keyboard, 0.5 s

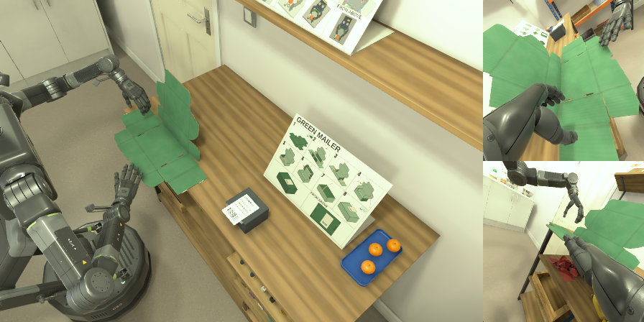R -484 1148 783, -17 84 51, 11 -50 86, 29, tips 55 104 74, 27 144 96, 4 153 102, -17 141 102, -39 121 88. L -482 1025 1144, 4 100 -2, -83 4 55, 72, tips 15 -4 125, 21 -91 126, 4 -91 125, -12 -91 121, -27 -92 108. Base. Camera 1932, 0 78 63, 100 0 0

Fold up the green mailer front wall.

R> a23 f39 s11 e1 L> d62 f33 s72 i1 e13 j2 z2 thumb 0 2 0 index 1 0 0
